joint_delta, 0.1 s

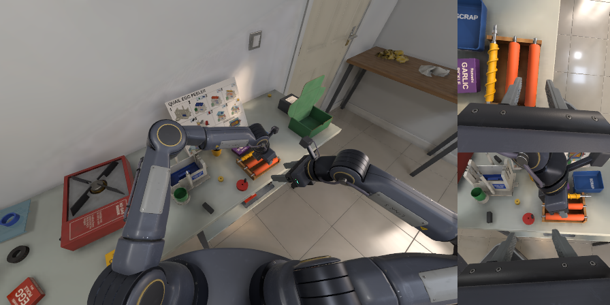R joints 81 60 110 131 107 -60 10, 395 -184 1036, 45 47 -76, 70 -72 -2, 65. L joints -13 73 39 70 115 -48 16, 555 -172 904, 24 -32 -92, -80 -60 0, 43. Torso joints 542. Base. Camera 50 -2 1552, 64 0 -77, 0 -100 0

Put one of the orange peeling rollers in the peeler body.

L500506497498497505501500 B500500500
